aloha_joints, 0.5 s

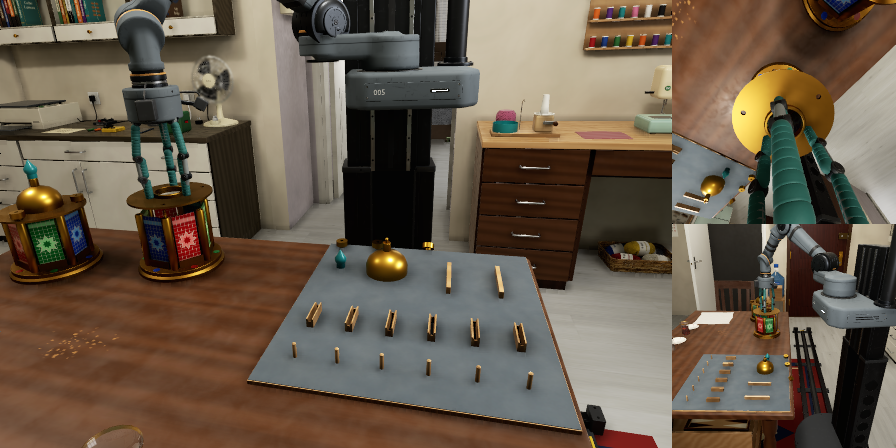R joints 83 -34 48 99 -10 39 -43, 339 -451 172, 0 1 -100, -27 -96 0, 66. Torso joints 858. Base. Camera 1176 -21 430, -92 -10 -37, -9 100 -4
[1.449, -0.598, 0.834, 1.722, -0.171, 0.685, -0.756, 0.52, 0.858, 0.000, 0.000, 0.000]

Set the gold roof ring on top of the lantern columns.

[1.449, -0.599, 0.888, 1.725, -0.153, 0.616, -0.735, 0.45, 0.858, 0.000, 0.000, 0.000]
